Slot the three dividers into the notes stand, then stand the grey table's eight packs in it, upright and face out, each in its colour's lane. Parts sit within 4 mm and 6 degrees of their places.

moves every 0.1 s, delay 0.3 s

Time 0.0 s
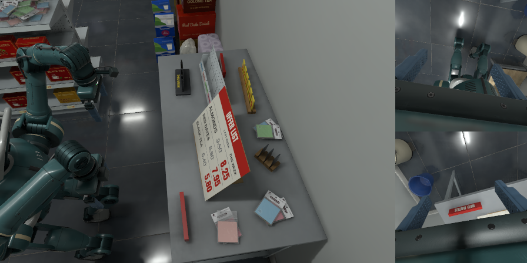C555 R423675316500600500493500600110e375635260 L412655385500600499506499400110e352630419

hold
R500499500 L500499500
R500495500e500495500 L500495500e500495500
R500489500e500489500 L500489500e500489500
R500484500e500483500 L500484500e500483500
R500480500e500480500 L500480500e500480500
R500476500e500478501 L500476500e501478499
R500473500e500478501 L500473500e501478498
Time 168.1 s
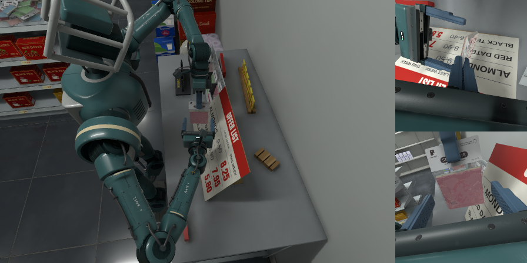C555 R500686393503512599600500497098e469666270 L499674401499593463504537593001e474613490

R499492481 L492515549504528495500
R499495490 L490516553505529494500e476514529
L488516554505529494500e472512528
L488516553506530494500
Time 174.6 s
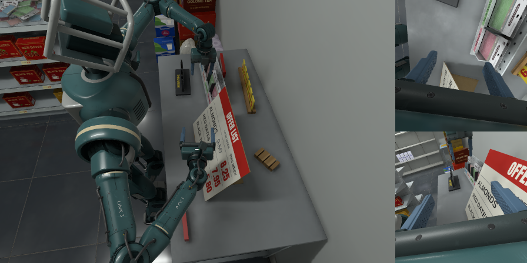C555 R499679377503512599600500497098e457655262 L502689468493600499599508514080e449628517

hold
hold
hold
hold
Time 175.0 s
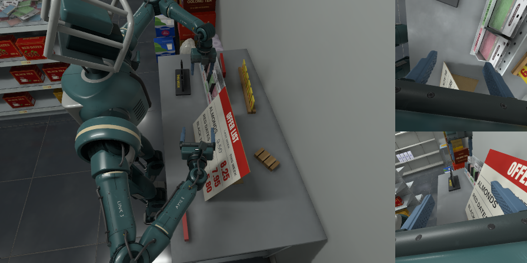C555 R499679377503512599600500497098e457655262 L502689468493600499599508514080e449628517

done
